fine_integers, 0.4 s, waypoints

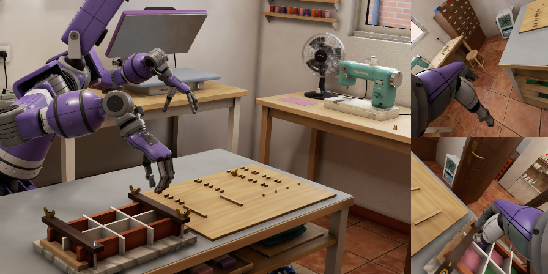R 434 -581 134, 4 2 -100, 86 -51 2, 17, tips 15 31 124, 21 63 125, 4 63 125, -12 64 122. L 455 302 121, 0 0 -100, -100 0 0, 96, tips 15 12 123, 21 -106 124, 4 -106 125, -13 -107 122. Base. Camera 525 -1984 654, 2 96 -27, 100 0 4
43370,-58080,13448,27317,15497,747,1674,1497,3122,12394,2102,6306,12500,361,6286,12505,-1240,6383,12190,45510,30176,12140,22221,-22188,-29,9600,1502,1197,12309,2110,-10565,12424,397,-10618,12530,-1255,-10692,12153,0,0,0

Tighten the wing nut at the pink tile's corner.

40798,-55499,13407,22658,21932,464,1708,1513,3075,12384,2100,6312,12499,359,6286,12506,-1241,6376,12193,45532,30166,12125,22225,-22190,-32,9600,1500,1196,12309,2112,-10563,12425,397,-10616,12531,-1257,-10692,12153,-1,-2,-1
